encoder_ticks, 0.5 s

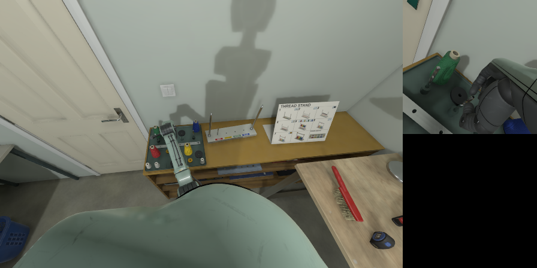R joints -47 19 87 -7 -65 10, 525 478 83, 7 6 -100, 78 61 9, 9, tips 22 36 129, 24 76 131, 8 52 89, -13 49 79. Torso joints 744. Base. Head 24 54. Camera 97 30 865, 54 24 -81, 41 -91 0
1510,2269,3043,1972,1306,2159,9,22,36,129,24,76,131,8,52,89,-13,49,79,744,0,0,2048,2322,2659

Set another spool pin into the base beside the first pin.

1509,2266,3029,1970,1324,2162,0,22,40,129,24,66,131,8,53,89,-13,49,80,744,0,0,2048,2322,2659
